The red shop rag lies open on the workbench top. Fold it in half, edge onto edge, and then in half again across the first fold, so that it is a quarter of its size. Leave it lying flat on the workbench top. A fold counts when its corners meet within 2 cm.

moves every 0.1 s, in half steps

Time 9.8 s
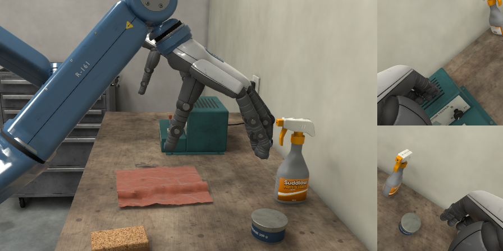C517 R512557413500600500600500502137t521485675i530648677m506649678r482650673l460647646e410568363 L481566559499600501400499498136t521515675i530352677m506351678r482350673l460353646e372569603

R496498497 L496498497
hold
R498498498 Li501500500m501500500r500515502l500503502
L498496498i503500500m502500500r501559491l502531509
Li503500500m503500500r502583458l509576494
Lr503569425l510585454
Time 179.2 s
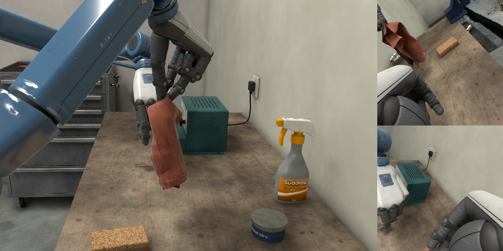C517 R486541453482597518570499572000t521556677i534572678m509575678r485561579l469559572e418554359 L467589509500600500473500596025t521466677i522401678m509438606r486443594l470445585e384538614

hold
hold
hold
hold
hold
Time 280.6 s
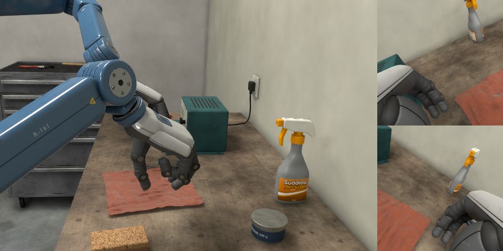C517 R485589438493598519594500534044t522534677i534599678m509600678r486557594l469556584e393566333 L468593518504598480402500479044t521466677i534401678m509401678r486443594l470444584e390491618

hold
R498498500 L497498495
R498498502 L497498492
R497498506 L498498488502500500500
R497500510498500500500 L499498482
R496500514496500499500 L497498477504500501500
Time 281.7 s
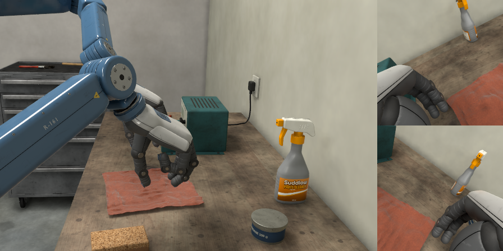C517 R485590444494599514594501534044t522534677i534599678m509600678r486557594l469556584e397567339 L468594510503599485402500479044t521466677i534401678m509401678r486443594l470444584e399490610

R495502518494498497500 L498500473506500501500
R495504518494500497500 L498500473506500501500
R495506518 L497500475506500501500
R495506518496500497500 L498502473506500503500
R495510518494500497500 L499502476506500503500e532492462
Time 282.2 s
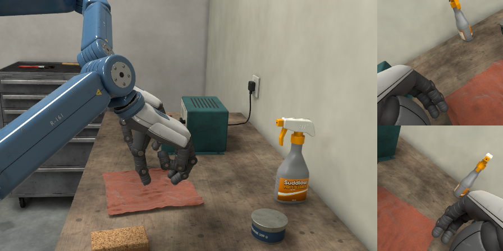C517 R485591449496599510594500534044t522534677i534599678m509600678r486557594l469556584e399568343 L468594504502600490402500479044t521466677i534401678m509401678r486443594l470444584e406489603

R493512517494500499500 L498504473506500501500e529498468
R494514513496500499500 L499506478e524502471
R494514513 L498512484502500500500e517510480
R495516509e505502511 L500512488
R495520507 L497518490
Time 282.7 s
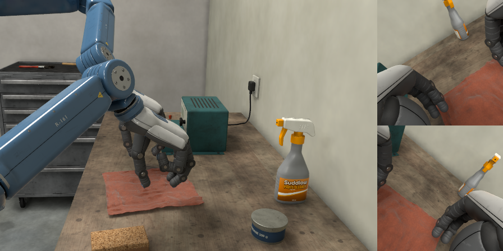C517 R484595453496600506594501534044t522534677i534599678m509600678r486557594l469556584e400569346 L468597499501600493402499479044t521466677i534401678m509401678r486443594l470444584e411489597

R497518504 L499518490
R495520503 L499520492
R496518501 L501518494
R496516501 L499518496
R496512501 L499514496
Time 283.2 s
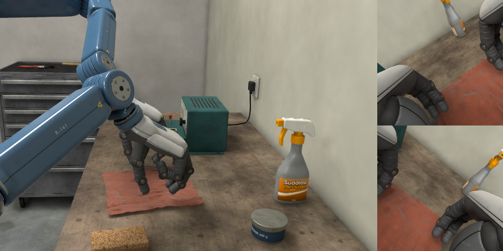C517 R483600454497600507594501534044t522534677i534599678m509600678r486557594l469556584e399571347 L469602498501600493402499479044t521466677i534401678m509401678r486443594l470444584e412493595

R496510499 L499510496
R498506498 L500506498
R498504498 L498504498
hold
hold
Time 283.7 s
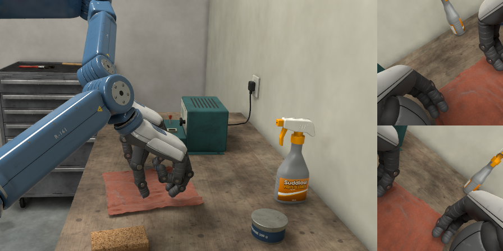C517 R483602454497600507594501534044t522534677i534599678m509600678r486557594l469556584e398572347 L469604498501600493402500479044t521466677i534401678m509401678r486443594l470444584e413494595

hold
R496508497 L498506498
R498524498 L498522498
R498534498500498500500 L496534497
R498530500500498498500 L498530500
R498520498 L498520500
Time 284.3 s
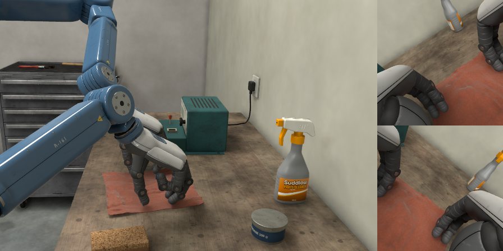C517 R483608454497600506594501535044t522534677i534599678m509600678r486557594l469556584e396574347 L469610498501600493402499479044t521466677i534401678m509401678r486443594l470444584e414498594

R496512497 L498510498
R496508497 L496506497
L496506497
hold
hold
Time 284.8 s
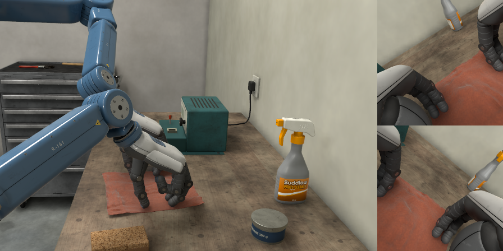C517 R483609455498600507594500535044t522534677i534599678m509599677r486557594l469556584e396574347 L469612498502600493402500479044t521466677i534401678m509401677r486443594l470444584e414500594

Rt500499500
Rt500499499
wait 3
Rm501501501
Lm501499501
hold
R496506497500500500500t499501501m500501502
L496506497500500500500
R496506497500500500500 Lt500500499
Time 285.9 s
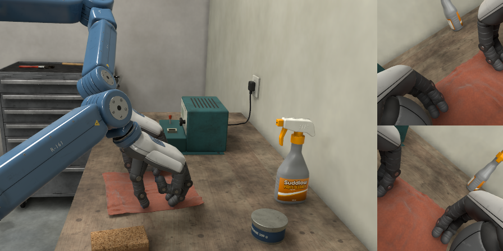C517 R483609454499600507594499535044t522534677i534599678m509599678r486557594l469556584e395575347 L469612498502600493402501479044t521466677i534401678m509401677r486443594l470444584e414500593

R496508497 L496504497
Lm500499502
Rm500502501 Lm499498502
Lt500500501
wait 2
Rt499500499 L496506499500500500500m500497501
R496506497m500502500
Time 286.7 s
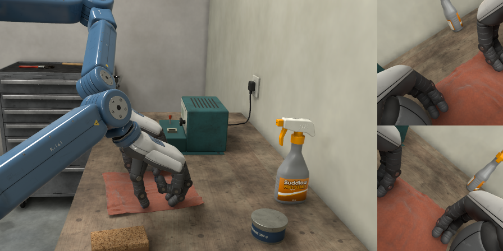C517 R483609455499600507594499535044t521534677i534599678m509599678r486557594l469556584e395575347 L469612498503600494402502479043t521466677i534401678m509402678r486443594l470444584e414500593

hold
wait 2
Ri500497500m500500501 Lt500498500i500502500m500501501
Rt500503501i500494500m500496501 Lt500495500i500505500m500505500
R498506498i500494500 Li500505500
Rt500504500i500494500m500495500 L496506499500500500500t500495500i500505500m500505500
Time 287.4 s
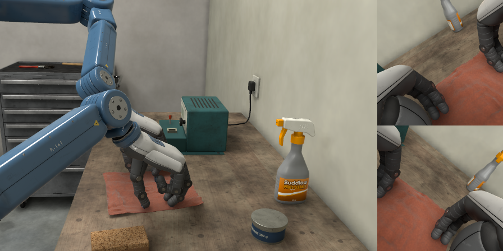C517 R483609455499600507594499535039t521535677i534594678m509596678r486557594l469556584e395575347 L469612498503600493402501479037t521463677i534405678m509405678r486443594l470444584e414500593

Rt500506500i500494500m500494500 Lt500494500i500505500m500505500
Rt500506500i500494500 Li500505500m500505500
Ri500493500m500495500 L498504500t500493499i500505500m500505500
R498506498t500506500i500493500m500495500 Lt500492499i500505500m500505500
Rt500506500i500493500m500495500 Li500505500m500505500
